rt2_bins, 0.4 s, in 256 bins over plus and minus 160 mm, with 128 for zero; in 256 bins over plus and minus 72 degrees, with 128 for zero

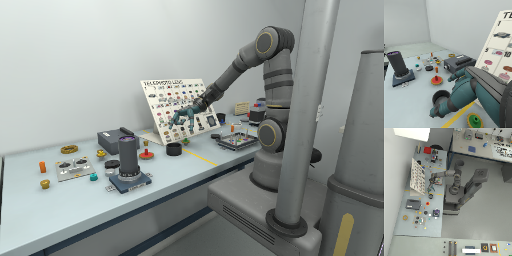R 384 129 100, -42 57 -71, 81 58 -1, 49, tips 13 -2 105, 13 81 106, 5 37 63. Base. Camera -226 589 314, 74 -62 -27, -64 -77 2

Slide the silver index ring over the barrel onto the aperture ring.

0 131 54 130 128 128 105 102 128 128 128 128 128 128 128 128 128 128 128 128
